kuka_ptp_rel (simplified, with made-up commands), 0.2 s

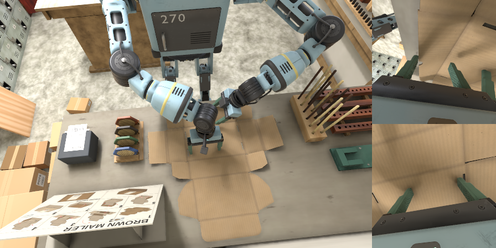R joints 86 -1 -100 60 -107 70 -117, 528 33 16, 17 1 -99, 6 -100 0, 106. L joints 83 44 -98 108 93 -51 151, 381 100 45, -9 -50 -86, 99 3 -13, 73. Torso joints 504. Base. Camera 838 -39 840, -47 0 -89, 8 100 -4

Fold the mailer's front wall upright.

R: GRIP(106.4)
L: PTP_REL {A1 0.32, A2 -1.99, A3 1.88, A4 -5.29, A5 8.20, A6 -4.87, A7 -4.13}
L: GRIP(70.0)
